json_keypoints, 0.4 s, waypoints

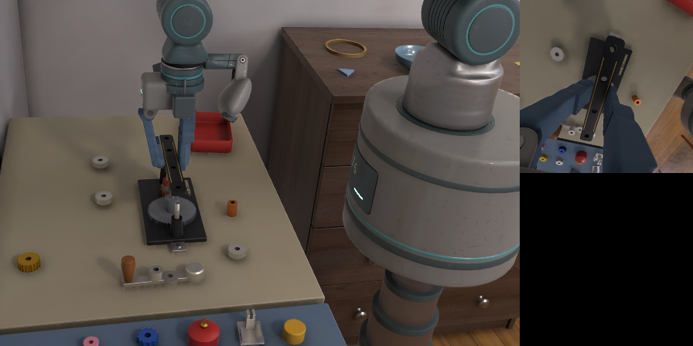R 499 64 96, 0 0 -100, -99 -12 0, 22. Base. Camera 523 991 652, -15 -84 -52, -99 11 10
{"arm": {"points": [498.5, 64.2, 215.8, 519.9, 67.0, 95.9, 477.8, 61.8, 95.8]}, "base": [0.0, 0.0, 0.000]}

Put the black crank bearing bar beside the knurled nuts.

{"arm": {"points": [527.3, 41.5, 228.5, 545.6, 43.9, 108.6, 509.4, 39.4, 108.5]}}
